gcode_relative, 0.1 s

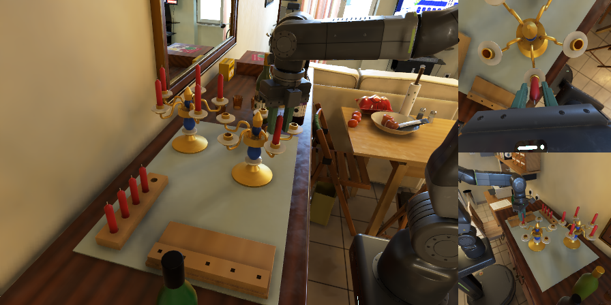R 431 -130 232, 3 -4 -100, -81 -58 0, 29. Base. Camera 408 521 563, 18 -82 -54, -97 -25 4

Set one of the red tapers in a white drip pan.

G91 G1 X0.0 Y0.0 Z0.0 A0.0 B0.0 C0.0 S30.1
